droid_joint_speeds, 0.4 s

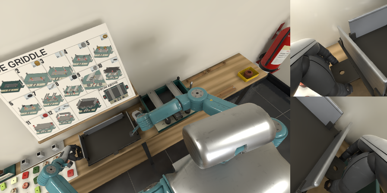R joints 90 -14 -91 76 42 -89 91, 499 154 20, 0 0 -100, 100 0 0, 24, tips 15 20 124, 15 73 125, 6 44 63. L joints 26 59 11 70 85 -76 -15, 502 535 18, 0 -42 -91, -100 0 0, 23, tips 15 -20 124, 15 -71 125, 6 -44 65. Torso joints 243. Base. Camera 71 209 912, 54 -16 -83, -45 -88 -12

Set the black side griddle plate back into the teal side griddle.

[0.06, 0.00, 0.07, 0.03, 0.04, -0.06, -0.03, 0.91, 0.000, 0.000, 0.000, 0.000, 0.000, 0.000, 0.000, 0.000, 0.000, 0.02, 0.05, 0.01, 0.06, 0.01, -0.05, 0.08, 0.91, 0.000, 0.000, 0.000, 0.000, 0.000, 0.000, 0.000, -0.003, -0.005, 0.000, 0.000, 0.000, 0.000]
